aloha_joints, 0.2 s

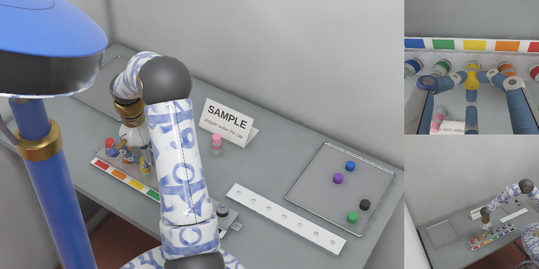R joints -45 37 12 100 -16 47 6, 356 367 73, 4 -8 -100, 51 86 -4, 17, tips 0 -16 145, 14 9 145, -15 8 145. Torso joints 574. Base. Camera -327 -278 1134, 57 39 -72, 55 -83 0
[-0.779, 0.650, 0.206, 1.740, -0.280, 0.817, 0.102, 0.12, 0.000, -0.016, 0.145, 0.014, 0.009, 0.145, -0.015, 0.008, 0.145, 0.574, 0.000, 0.000, 0.000]

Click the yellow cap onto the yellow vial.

[-0.782, 0.659, 0.203, 1.739, -0.283, 0.812, 0.105, 0.02, 0.000, 0.000, 0.136, -0.006, -0.003, 0.130, 0.006, -0.004, 0.131, 0.574, 0.000, 0.000, 0.000]
